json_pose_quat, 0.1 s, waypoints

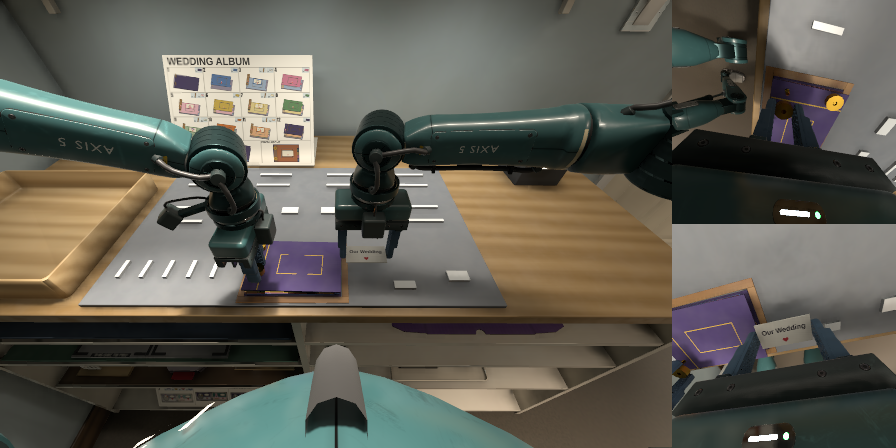R 420 -53 71, 0 0 -100, 0 -100 0, 72. L 383 138 67, 0 0 -100, 100 -4 0, 24. Base. Head 0 44. Camera 112 0 433, 72 0 -69, 0 -100 0
{"right": {"position": [0.420, -0.053, 0.071], "rotation": [0.001, -1.000, 0.001, 0.001], "gripper": 0.072}, "left": {"position": [0.383, 0.138, 0.067], "rotation": [0.001, -0.720, -0.694, 0.000], "gripper": 0.024}, "base": [0.000, 0.000, 0.000], "head": [0.001, 0.766]}

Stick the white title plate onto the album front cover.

{"right": {"rotation": [0.001, -1.000, -0.003, -0.002], "gripper": 0.071}, "left": {"position": [0.384, 0.151, 0.062], "gripper": 0.018}, "head": [-0.002, 0.767]}
